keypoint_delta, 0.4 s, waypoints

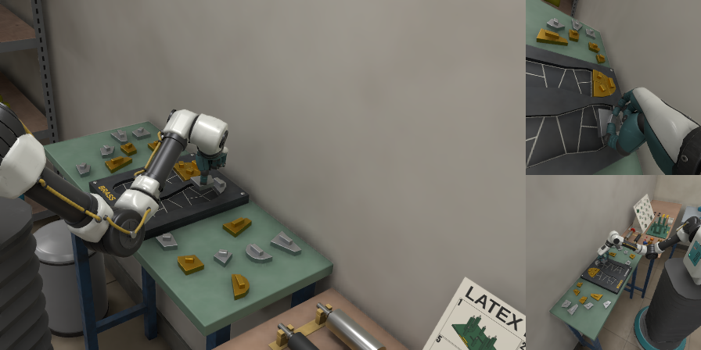R -101 765 1279, -1 100 5, -3 -5 100, 7, tips 18 31 107, 19 60 108, 7 45 63, -10 42 56, -22 41 51. Base. Camera 829, 3 50 86, 100 -7 0

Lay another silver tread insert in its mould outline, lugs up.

R495513531503499509495500494t501507496i502490495m500500500r500500500l500500500 B500500500
